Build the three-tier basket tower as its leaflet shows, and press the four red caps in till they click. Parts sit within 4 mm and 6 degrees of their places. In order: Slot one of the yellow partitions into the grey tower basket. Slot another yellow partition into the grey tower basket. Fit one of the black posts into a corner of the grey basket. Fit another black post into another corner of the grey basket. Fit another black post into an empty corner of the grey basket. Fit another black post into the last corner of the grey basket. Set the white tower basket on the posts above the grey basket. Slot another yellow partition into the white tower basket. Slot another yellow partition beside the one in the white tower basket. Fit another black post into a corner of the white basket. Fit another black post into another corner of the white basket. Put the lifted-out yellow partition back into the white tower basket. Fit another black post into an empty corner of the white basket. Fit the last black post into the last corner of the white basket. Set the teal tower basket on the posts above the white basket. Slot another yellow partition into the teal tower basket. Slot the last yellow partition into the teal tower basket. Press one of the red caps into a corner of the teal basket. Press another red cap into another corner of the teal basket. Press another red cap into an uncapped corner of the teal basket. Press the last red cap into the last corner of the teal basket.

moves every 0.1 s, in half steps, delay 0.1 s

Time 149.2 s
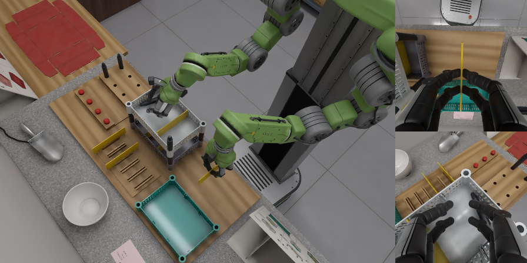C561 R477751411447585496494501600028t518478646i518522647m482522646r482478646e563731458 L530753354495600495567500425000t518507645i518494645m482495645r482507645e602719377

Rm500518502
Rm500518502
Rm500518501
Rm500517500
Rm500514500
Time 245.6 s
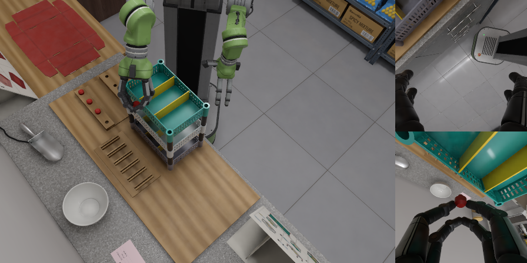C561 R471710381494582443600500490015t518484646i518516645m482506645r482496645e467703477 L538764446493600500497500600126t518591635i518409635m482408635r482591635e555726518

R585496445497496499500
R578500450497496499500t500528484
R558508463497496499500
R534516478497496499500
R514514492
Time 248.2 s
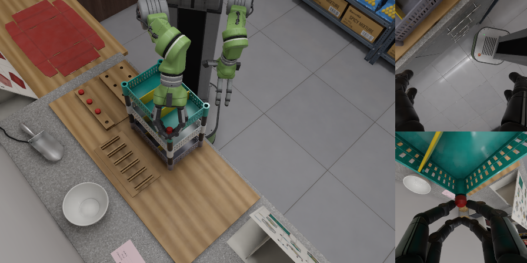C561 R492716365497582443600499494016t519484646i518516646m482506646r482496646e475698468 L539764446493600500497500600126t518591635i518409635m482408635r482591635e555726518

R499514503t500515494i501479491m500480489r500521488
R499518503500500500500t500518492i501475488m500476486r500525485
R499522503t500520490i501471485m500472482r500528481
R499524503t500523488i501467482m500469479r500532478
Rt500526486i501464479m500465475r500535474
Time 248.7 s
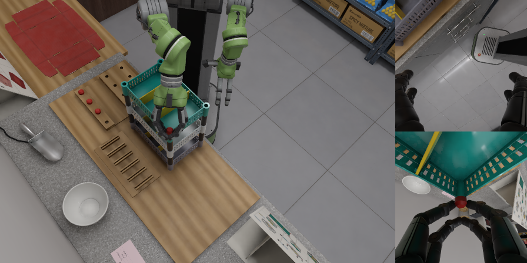C561 R492717365497581442600499494015t518484645i518516645m482506645r482496645e475699469 L539764446493600500497500600126t518591635i518409635m482408635r482591635e555726518

R499520503t500528485i501461476m500463472r500538471
R499512503i501461476
R499506503i501461476
R499500503i501461476r500537471
R499494503
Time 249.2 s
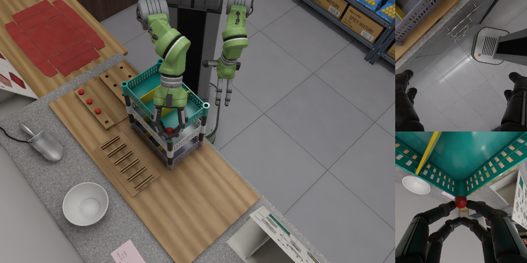C561 R492717365497582443600499494015t518485645i518516645m482506645r482496645e475699468 L539764446493600500497500600126t518591635i518409635m482408635r482591635e555726518

R499492503
R500490504t500525487i501464479m500465475r500535474
R498490505t500519491i501472486m500473483r500527482
Rt500513495i501481492m500481490r500519489
Rt500512496i501482493m500482491r500518491
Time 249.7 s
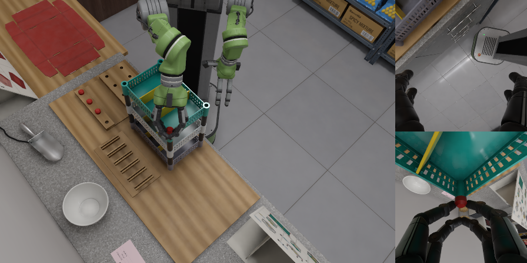C561 R492715365497582443600499494015t518484645i518516645m482506645r482496645e475698468 L539764446493600500497500600126t518591635i518409635m482408635r482591635e555726519

Ri501482493r500518490
Rt500513495
R499498503t500512495i500484493m500484491r500517491
R499500503t500506498i500492498m500492497r500508497
R499504503t500499500i500499500m500500501r500500501
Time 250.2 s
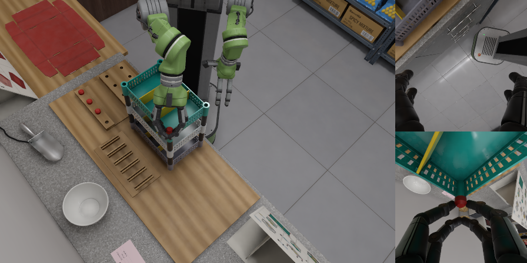C561 R492716365497582443600499494017t518483646i518517646m482507646r482495646e475698468 L539764446493600500497500600126t518591635i518409635m482408635r482591635e555726518

R500504504i500501500m500501500r500499500
Rt500498499i500501499m500501499r500499499
Rt500498500i500502500m500502499r500498499
Rt500496500i500503500m500503500r500497500
Rt500492500i500509500m500514500r500486500
Rt500494500i500507500m500515500r500484500
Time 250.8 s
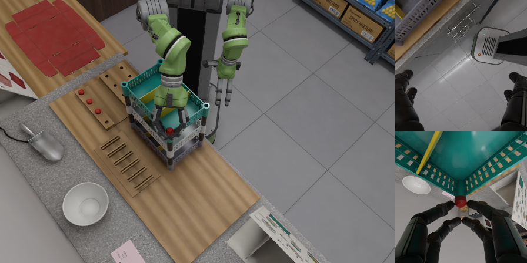C561 R492716365497582443600499494028t518477646i518521646m482512646r482489646e475699468 L539764446493600500497500600126t518591635i518409635m482408635r482591635e555726518

Rt500498500i500504500m500512500
Ri500500501m500506501
Rr500497501
R499496503i500499500
R496476502
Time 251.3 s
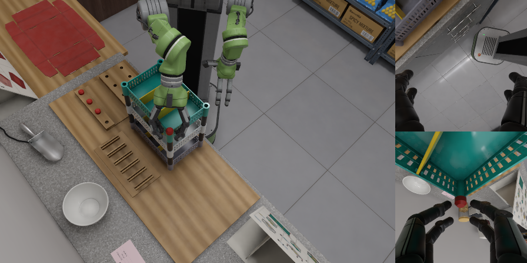C561 R492716365497582443600499494034t518475646i518525647m482524647r482476647e475699468 L539764446493600500497500600126t518591635i518409635m482408635r482591635e555726518

R495452502500502500500
R469450509500504500500
R435470516500506500500
R410498518500508500500
R399524519500508500500
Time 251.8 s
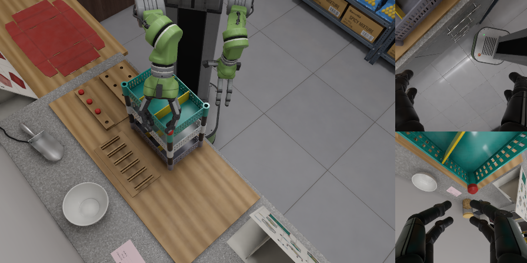C561 R478709368494582443599499489033t518475646i518524646m482524647r482476647e470697468 L539764446493600500497500600126t518591635i518409635m482408635r482591635e555726518

R397540520500506500500
R400542521500506500500
R402542526500506500500
R407542533500506500500
R410544544501508502500
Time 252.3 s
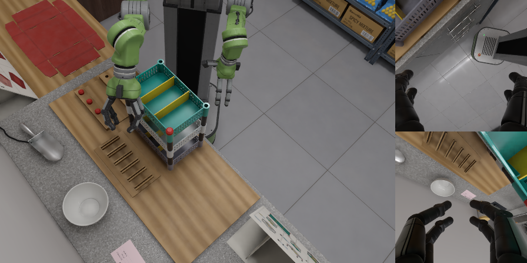C561 R453720374492582443599499485033t518475646i518524646m482524647r482476647e458709476 L538764446493600500497500600126t518591635i518409635m482408635r482591635e555726518

R417544555501508502500
R423544563500506500500
R429546571502506499500
R438546578503508501500
R448546585501508502500
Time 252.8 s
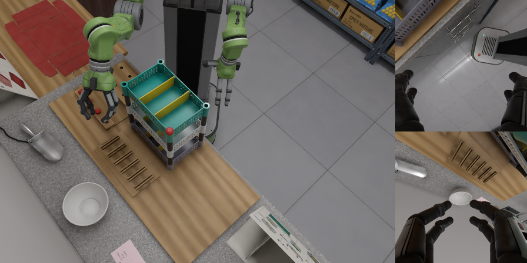C561 R432732391488582444598499478033t518475646i518524646m482524647r482476647e450722491 L538764446493600500497500600126t518591635i518409635m482408635r482591635e555726518

R454546588501506502500
R460548588500506500500
R465558584502508499500
R466572576503508501500
R471584563501508502500
